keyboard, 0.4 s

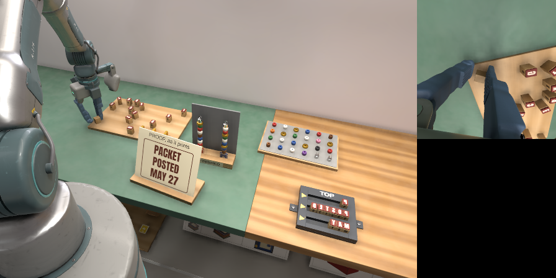R -402 655 893, 0 100 0, 74 0 67, 26. Base. Camera 686, 1 65 76, 100 -2 0

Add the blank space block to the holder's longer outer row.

> x11
